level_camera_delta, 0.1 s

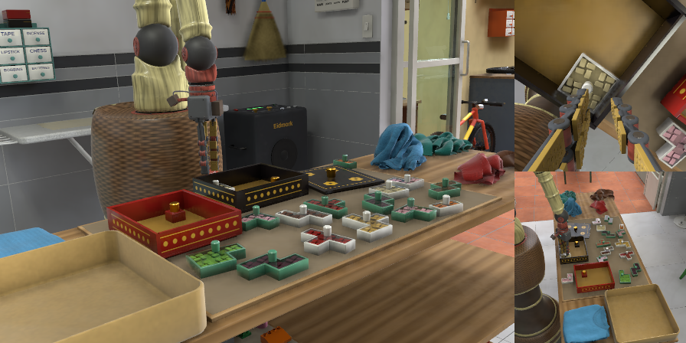R -141 295 1294, 0 100 1, -23 0 -97, 27. Base. Camera 398, -1 24 97, 100 4 0

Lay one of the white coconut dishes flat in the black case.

R458499461500513500501 B500500500
